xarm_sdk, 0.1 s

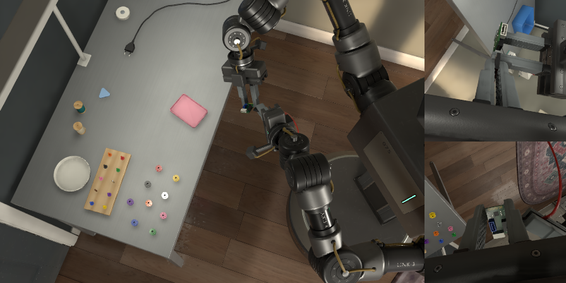R 390 -348 281, 6 57 -82, -66 64 40, 24. L 380 -303 304, -7 -82 -57, -5 -57 82, 5. Camera 691 89 1472, -12 -30 -95, -90 44 -2
right.set_servo_cartesian([389.7, -347.8, 280.5, 154.3, 24.1, -145.5])
right.set_gripper_position(183)
left.set_servo_cartesian([380.2, -302.8, 304.3, 124.9, -0.2, -5.0])
left.set_gripper_position(36)

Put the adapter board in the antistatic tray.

right.set_gripper_position(0)
left.set_servo_cartesian([381.4, -305.5, 302.0, 124.8, -0.3, -5.0])
left.set_gripper_position(3)
